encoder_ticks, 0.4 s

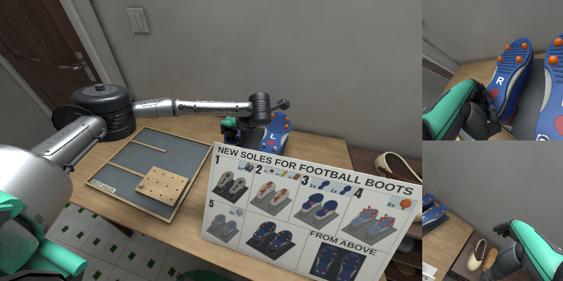R joints -2 128 37 88 117 -77 21, 481 -335 551, 0 0 -100, 100 0 0, 96, tips 15 -12 123, 21 106 124, 4 106 125, -13 107 122, -28 104 102. L joints 86 26 -92 91 47 -97 111, 556 103 132, 0 0 -100, -70 -72 0, 5, tips 18 -32 107, 18 -60 108, 7 -43 74, -10 -40 66, -21 -39 60. Torso joints 259. Base. Head 20 39. Camera 128 29 555, 66 27 -71, 34 -94 -4
2027,3506,2466,3052,3382,1168,2283,96,15,-12,123,21,106,124,4,106,125,-13,107,122,-28,104,102,3032,2348,996,3089,2579,943,3315,5,18,-32,107,18,-60,108,7,-43,74,-10,-40,66,-21,-39,60,259,0,0,2048,2276,2492

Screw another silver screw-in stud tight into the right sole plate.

2027,3506,2466,3051,3382,1168,2282,96,15,-12,123,21,106,124,4,106,125,-13,107,122,-28,104,102,3051,2521,965,3219,2578,1299,2869,0,19,-38,104,20,-53,104,7,-43,71,-10,-40,63,-21,-39,58,259,0,0,2048,2276,2492
